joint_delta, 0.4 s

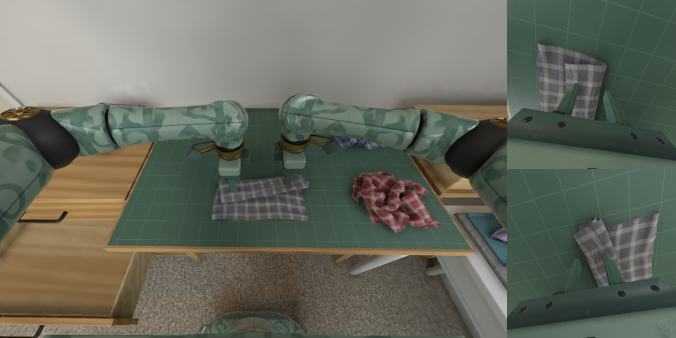R joints 90 26 -91 94 111 -103 11, 510 -96 838, 0 0 -100, -100 1 0, 40. L joints 93 20 -95 95 112 -100 16, 489 55 836, 0 0 -100, 100 -1 0, 46. Torso joints 254. Base. Head 0 52. Camera 178 0 1282, 62 0 -78, 0 -100 0

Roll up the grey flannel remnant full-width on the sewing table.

R470495497482463522481500 L469495495481463521483500 B500500500 E500500
